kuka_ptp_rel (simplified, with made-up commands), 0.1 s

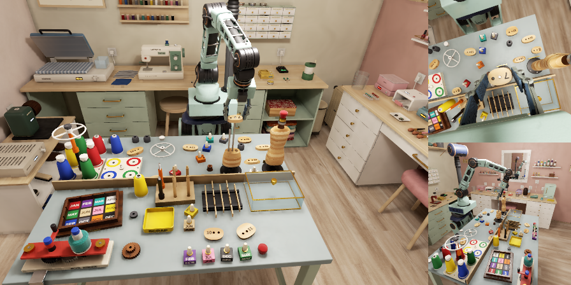R joints -3 25 9 83 0 92 11, 452 85 1167, -35 0 -94, -1 100 0, 64. Torso joints 419. Base. Camera 1388 -108 1683, -82 9 -57, 10 100 3

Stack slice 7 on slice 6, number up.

PTP_REL {A1 0.02, A2 0.14, A3 -0.04, A4 0.19, A5 -0.03, A6 -0.32, A7 -0.06}
GRIP(58.9)
